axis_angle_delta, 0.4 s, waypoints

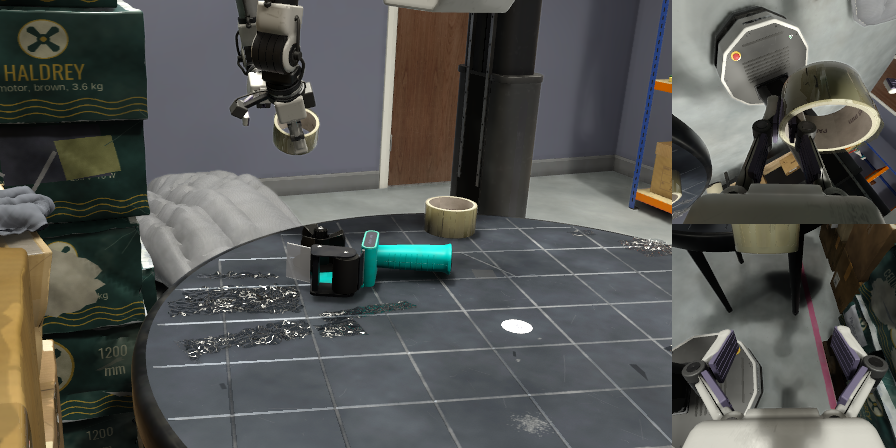R 431 -21 825, 9 84 -54, 99 -11 0, 96. L 433 168 821, -35 -42 -84, -11 -87 48, 8. Camera 895 1526 1149, -35 -88 -32, -93 36 3

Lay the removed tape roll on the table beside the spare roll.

right position: 0.0 -0.2 0.1; rotation: 0.08 0.57 0.82 0.1
left position: -1.9 15.8 -0.5; rotation: 0.95 -0.14 -0.29 14.8; gripper: 0.0
